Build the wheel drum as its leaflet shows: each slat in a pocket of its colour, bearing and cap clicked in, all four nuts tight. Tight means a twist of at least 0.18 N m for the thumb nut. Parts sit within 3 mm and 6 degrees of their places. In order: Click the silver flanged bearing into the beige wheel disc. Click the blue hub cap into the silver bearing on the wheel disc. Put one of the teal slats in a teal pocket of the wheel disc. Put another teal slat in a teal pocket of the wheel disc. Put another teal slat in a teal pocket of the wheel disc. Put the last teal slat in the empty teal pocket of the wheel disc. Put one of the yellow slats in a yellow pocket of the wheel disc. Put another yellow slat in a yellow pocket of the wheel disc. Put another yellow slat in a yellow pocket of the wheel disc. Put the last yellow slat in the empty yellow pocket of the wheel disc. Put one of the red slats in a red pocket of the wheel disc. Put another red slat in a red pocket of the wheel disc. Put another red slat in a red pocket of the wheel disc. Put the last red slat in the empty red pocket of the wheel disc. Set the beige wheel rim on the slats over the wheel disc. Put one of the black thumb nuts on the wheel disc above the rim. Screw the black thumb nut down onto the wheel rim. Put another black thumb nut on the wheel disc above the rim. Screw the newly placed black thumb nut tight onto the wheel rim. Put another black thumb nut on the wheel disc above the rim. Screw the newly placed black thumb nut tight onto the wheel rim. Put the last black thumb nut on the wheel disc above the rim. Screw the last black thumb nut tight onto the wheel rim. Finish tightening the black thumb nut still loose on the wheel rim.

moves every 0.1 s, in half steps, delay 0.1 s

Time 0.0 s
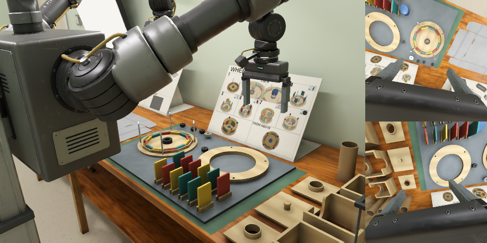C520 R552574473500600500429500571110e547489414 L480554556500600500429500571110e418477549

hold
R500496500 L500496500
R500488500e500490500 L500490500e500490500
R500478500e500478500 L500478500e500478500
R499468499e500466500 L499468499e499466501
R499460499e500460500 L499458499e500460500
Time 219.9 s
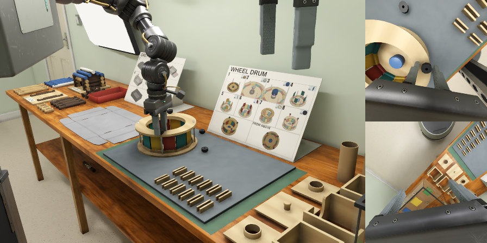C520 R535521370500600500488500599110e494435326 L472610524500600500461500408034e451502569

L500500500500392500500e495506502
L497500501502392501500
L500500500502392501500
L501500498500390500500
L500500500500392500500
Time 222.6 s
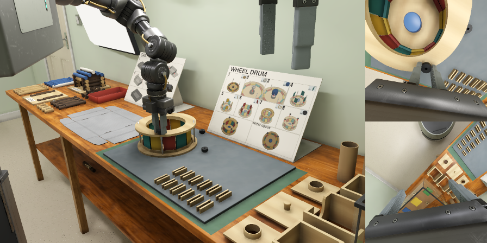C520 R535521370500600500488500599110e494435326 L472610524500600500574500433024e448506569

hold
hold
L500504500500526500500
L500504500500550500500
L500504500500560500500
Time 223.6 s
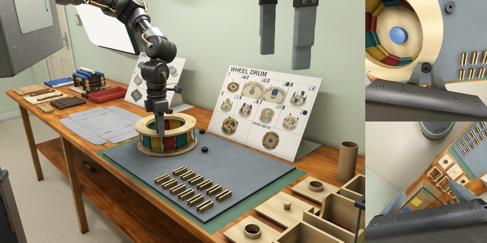C520 R535521370500600500488500599110e494435326 L472610524500600500535500406024e449504569

L500504500500528500500
L500504500500556500500
L500504500500570500500
L500504500498566499500
L500502500498542499500
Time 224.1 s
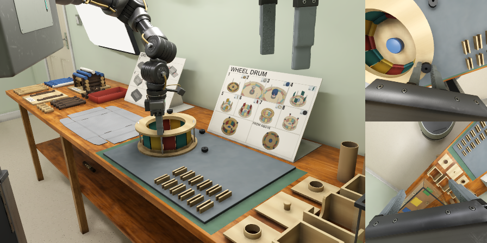C520 R535521370500600500488500599110e494435326 L472610524500600500497500400024e450504569

L500502500500518500500
hold
hold
L500502500500546500500e508492498
L500502500500594500500
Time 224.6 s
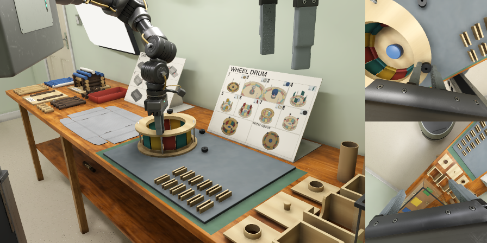C520 R535521370500600500488500599110e494435326 L472610524500600500482500402024e450504569

L500502500500614500500
L501502498499608502500
L499502497499568502500
L499502497500528500500
hold
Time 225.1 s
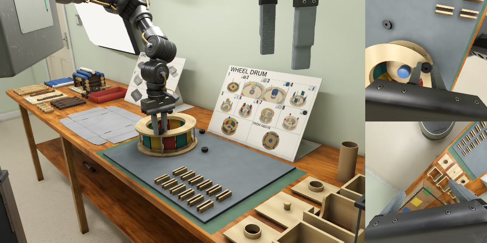C520 R535521370500600500488500599110e494435326 L472610524500600501417500444024e452501568

hold
L499502497500500500512
hold
hold
hold
L500498500
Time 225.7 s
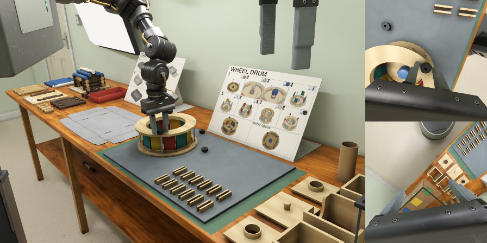C520 R535521370500600500488500599110e494435326 L472610524500600500416500446036e452502568

L500482500500498500500
L503464502498490499506
L514456503500460500500e504470505
L529460505500428500500
L538476505500406500500
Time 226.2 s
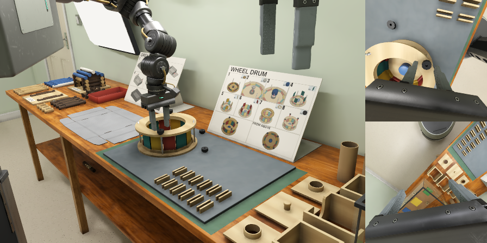C520 R535521370500600500488500599110e494435326 L473604524500600500424500436042e452498569

L540492506500398500500
L540500506499394502500
L542502507500394500500e515504490
L542500507500394500500
L543498505500396500500
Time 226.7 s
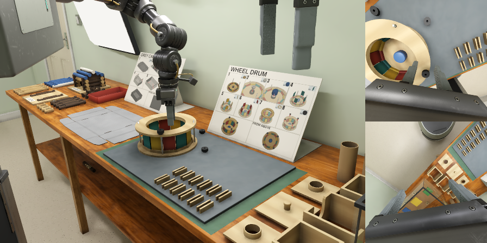C520 R535521370500600500488500599110e494435326 L484601526500600500505500400042e455497568

L540500506502394501500
L541500504502394501500
L540500506500394500500
L542500507501396498500e514508487
L540500506501394498500e519508483
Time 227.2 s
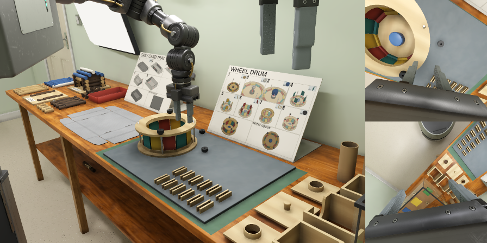C520 R535521370500600500488500599110e494435326 L495601527500600500585500447042e458501564

L541500504500394500500
L540500506500394500500
L542502507500394500500
L540514506500398500500
L536532506500408500500
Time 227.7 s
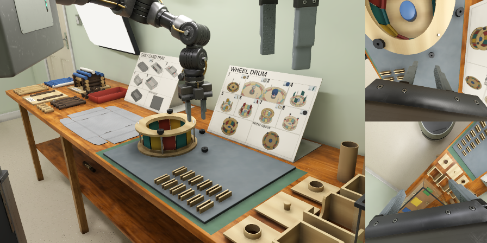C520 R535521370500600500488500599110e494435326 L506601529500600500592500540042e462504560

L523556504503442499500
L511574501501476498500
L500570500500494500500e506534476
L497552501
L500526500
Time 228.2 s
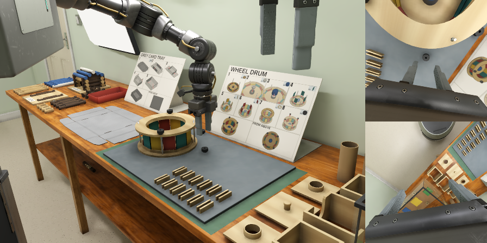C520 R535521370500600500488500599110e494435326 L511616530500600500564501577042e465514553

hold
hold
hold
hold
L500512500500494500500
L500526500500488500500
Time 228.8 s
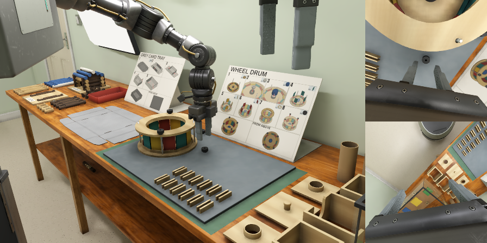C520 R535521370500600500488500599110e494435326 L511619530500600500564500576042e465515551

L499542497500482500500
L499550497501478498500
L500550500501484498500
L500542500500492500500
L500524500
